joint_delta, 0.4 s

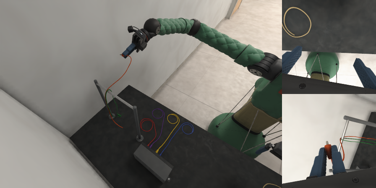R joints -33 104 53 88 98 -34 66, 852 -703 471, 96 12 -25, -16 -48 -86, 13. L joints 100 36 -83 116 103 -97 82, 640 41 183, 0 0 -100, 0 -100 0, 110. Torso joints 488. Base. Camera 1134 -226 849, -37 -50 -79, -76 65 -5

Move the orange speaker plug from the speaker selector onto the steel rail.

R491468452538466492689487 B500500500
